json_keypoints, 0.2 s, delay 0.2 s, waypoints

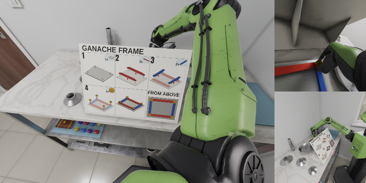R 476 -403 40, 0 0 -100, -3 100 0, 11, tips 15 29 125, 16 66 125, 6 45 69, -10 42 62. Base. Head -38 48. Camera 112 -49 448, 53 -41 -74, -62 -79 0
{"arm": {"points": [476.6, -403.2, 160.0, 476.8, -419.1, 40.0, 475.8, -387.9, 40.0], "thumb": [14.6, 29.2, 124.8], "index": [16.4, 66.0, 125.3], "middle": [6.4, 45.0, 69.0], "ring": [-10.3, 41.6, 62.0]}, "base": [0.0, 0.0, 0.000], "head": [-0.663, 0.839]}

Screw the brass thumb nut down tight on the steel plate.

{"arm": {"points": [476.6, -403.5, 160.9, 477.2, -423.1, 40.9, 475.5, -383.9, 40.9], "thumb": [15.4, 23.9, 124.8], "index": [15.8, 71.8, 125.6], "ring": [-10.3, 41.5, 61.1]}, "base": [0.6, 0.0, 0.000]}
